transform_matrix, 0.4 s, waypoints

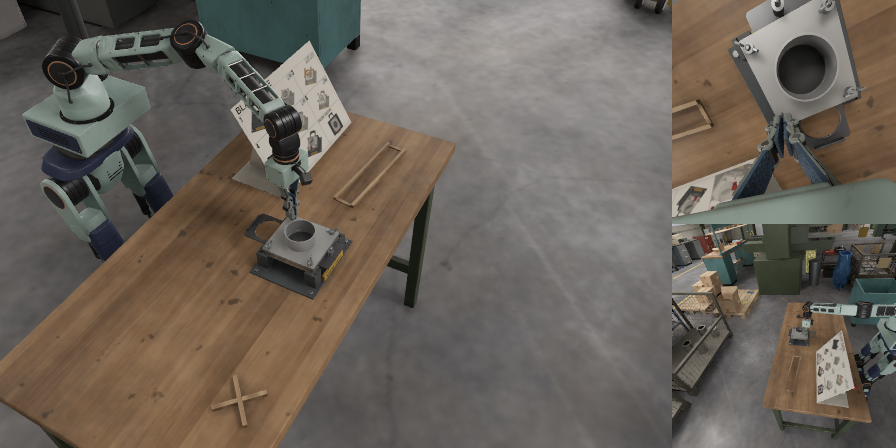R 690 13 96, 0 1 -100, -16 -99 -1, 2. Base. Camera 1296 -865 1140, -33 61 -72, 89 47 -1
matrix: 0.987 -0.161 0.004 0.690 -0.161 -0.987 0.005 0.013 0.004 -0.006 -1.000 0.096; gripper: 0.002
base: 0.000 0.000 0.000

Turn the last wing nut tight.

matrix: 0.936 0.351 -0.001 0.689 0.351 -0.936 0.008 0.014 0.002 -0.008 -1.000 0.097; gripper: 0.043
